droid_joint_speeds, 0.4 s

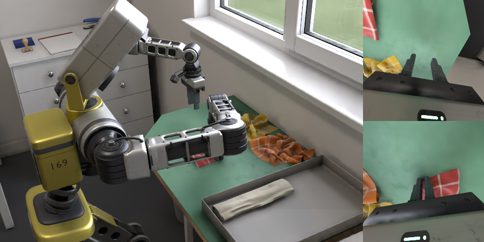R joints 92 15 -102 85 92 -79 -17, 459 -18 15, 1 0 -100, -100 5 -1, 7. L joints 107 44 -110 88 103 -83 40, 499 243 92, 0 0 -100, 1 100 0, 40. Torso joints 297. Base. Camera -151 -1078 875, 35 79 -50, 90 -44 -5

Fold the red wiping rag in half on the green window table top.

[0.05, 0.00, 0.05, 0.01, 0.04, -0.07, 0.00, 0.94, 0.00, 0.00, 0.00, 0.01, 0.00, 0.00, 0.00, 0.64, 0.000, 0.000, 0.000, 0.000]
